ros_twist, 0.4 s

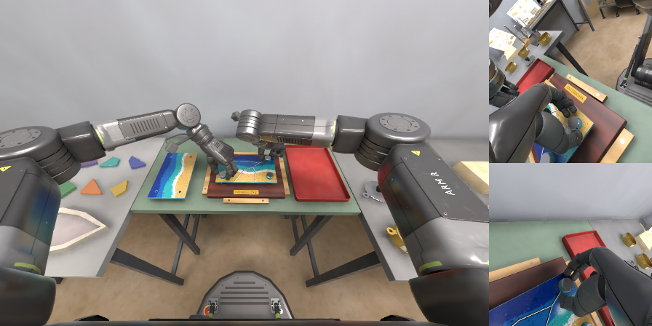R 531 -91 67, 0 0 -100, 57 -82 0, 31, tips 15 24 124, 24 70 125, 6 70 125, -10 40 66, -21 39 60. L 449 79 68, -1 -1 -100, 38 92 -1, 31, tips 15 -24 124, 24 -70 125, 6 -70 125, -10 -40 66, -21 -39 59. Base. Head 0 46. Camera 91 1 528, 66 0 -75, 0 -100 0

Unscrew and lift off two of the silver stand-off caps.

right_twist: {linear: {x: 0.001, y: -0.001, z: -0.001}, angular: {x: 0.00, y: 0.00, z: 0.00}}
right_gripper: {position: 0.021}
right_thumb: {thumb_x: 0.000, thumb_y: 0.013, thumb_z: 0.000}
right_index: {index_x: 0.002, index_y: -0.010, index_z: 0.000}
right_middle: {middle_x: 0.000, middle_y: -0.013, middle_z: 0.000}
right_ring: {ring_x: 0.000, ring_y: 0.000, ring_z: 0.000}
right_little: {little_x: 0.000, little_y: 0.000, little_z: 0.000}
left_twist: {linear: {x: 0.003, y: -0.001, z: 0.000}, angular: {x: 0.02, y: -0.02, z: 0.02}}
left_gripper: {position: 0.022}
left_thumb: {thumb_x: 0.002, thumb_y: -0.012, thumb_z: -0.001}
left_index: {index_x: 0.000, index_y: 0.009, index_z: 0.000}
left_middle: {middle_x: 0.000, middle_y: 0.013, middle_z: 0.000}
left_ring: {ring_x: 0.000, ring_y: 0.000, ring_z: 0.000}
left_little: {little_x: 0.000, little_y: 0.000, little_z: 0.000}
cmd_vel: {linear: {x: 0.000, y: 0.000}, angular: {z: 0.000}}
head: {pan: 0.00, tilt: 0.00}
